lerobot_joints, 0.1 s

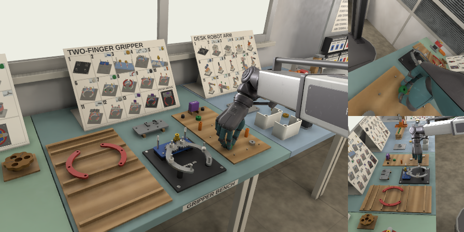R joints 22 76 192 30 -99 -127, 612 -142 17, 0 0 -100, -23 97 0, 16, tips 15 31 122, 24 62 122, 6 63 123, -8 31 78, -18 32 70. Torso joints 637. Base. Camera 83 401 510, 75 -45 -48, -49 -87 5
{"j1.pos": 22.2, "j2.pos": 75.8, "j3.pos": 192.5, "j4.pos": 29.6, "j5.pos": -98.5, "j6.pos": -127.2, "grip.pos": 18, "thumb_x.pos": 15.4, "thumb_y.pos": 31.3, "thumb_z.pos": 121.9, "index_x.pos": 23.9, "index_y.pos": 62.2, "index_z.pos": 122.5, "middle_x.pos": 6.2, "middle_y.pos": 63.1, "middle_z.pos": 122.7, "ring_x.pos": -8.4, "ring_y.pos": 31.4, "ring_z.pos": 78.0, "little_x.pos": -18.2, "little_y.pos": 32.4, "little_z.pos": 70.1, "t1.pos": 637.3, "forward.pos": 0.0, "left.pos": 0.0, "turn_left.pos": 0.0}

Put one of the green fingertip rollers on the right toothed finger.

{"j1.pos": 22.2, "j2.pos": 75.9, "j3.pos": 192.4, "j4.pos": 29.6, "j5.pos": -98.6, "j6.pos": -127.2, "grip.pos": 0, "thumb_x.pos": 16.4, "thumb_y.pos": 42.2, "thumb_z.pos": 118.2, "index_x.pos": 23.0, "index_y.pos": 56.9, "index_z.pos": 121.4, "middle_x.pos": 6.2, "middle_y.pos": 57.9, "middle_z.pos": 120.9, "ring_x.pos": -8.4, "ring_y.pos": 30.4, "ring_z.pos": 74.8, "little_x.pos": -16.7, "little_y.pos": 31.3, "little_z.pos": 65.9, "t1.pos": 637.3, "forward.pos": 0.1, "left.pos": -0.1, "turn_left.pos": 0.0}
